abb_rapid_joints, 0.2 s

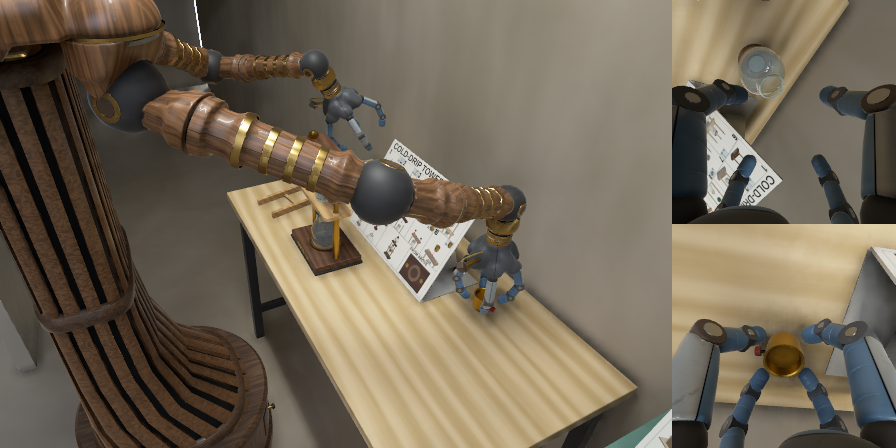R joints 41 75 -108 57 87 -66 -35, 806 -408 767, 0 0 -100, 59 81 1, 68, tips 0 -44 179, 44 0 179, 0 43 179, -43 0 179. L joints 54 62 -89 117 38 -84 -43, 738 192 968, 54 -4 -84, 17 98 6, 123, tips 0 71 179, 72 0 179, 0 -72 179, -72 0 179. Torso joints 368. Base. Camera 91 -1104 1642, 32 75 -58, 92 -39 0
T_ROB_R: MoveAbsJ [41.4,75.1,-108.0,57.5,86.5,-66.5,-34.7], vmax, fine, tool0;
T_ROB_R: g_MoveTo 67.5;
T_ROB_R: Set_thumb [0.0,-43.8,179.0];
T_ROB_R: Set_index [43.8,-0.2,179.4];
T_ROB_R: Set_middle [-0.1,43.4,179.1];
T_ROB_R: Set_ring [-43.3,0.4,178.9];
T_ROB_L: MoveAbsJ [54.3,61.5,-89.2,117.2,38.0,-83.7,-42.8], vmax, fine, tool0;
T_ROB_L: g_MoveTo 123.4;
T_ROB_L: Set_thumb [0.0,71.4,179.2];
T_ROB_L: Set_index [71.6,-0.1,179.0];
T_ROB_L: Set_middle [0.0,-71.7,178.9];
T_ROB_L: Set_ring [-71.5,0.2,179.1];
Set_torso [367.6];
Set_base [0.0,0.0,0.0];

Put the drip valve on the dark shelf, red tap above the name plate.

T_ROB_R: MoveAbsJ [41.3,75.1,-108.0,57.4,86.6,-66.5,-34.8], vmax, fine, tool0;
T_ROB_R: g_MoveTo 67.6;
T_ROB_R: Set_thumb [0.0,-43.9,179.1];
T_ROB_R: Set_index [43.9,-0.2,179.4];
T_ROB_R: Set_middle [-0.2,43.4,179.2];
T_ROB_R: Set_ring [-43.4,0.3,178.8];
T_ROB_L: MoveAbsJ [54.2,56.1,-87.7,114.6,33.7,-84.2,-33.4], vmax, fine, tool0;
T_ROB_L: g_MoveTo 124.0;
T_ROB_L: Set_thumb [0.0,72.0,179.4];
T_ROB_L: Set_index [72.0,-0.1,179.2];
T_ROB_L: Set_middle [-0.1,-72.2,179.1];
T_ROB_L: Set_ring [-71.9,0.3,179.2];
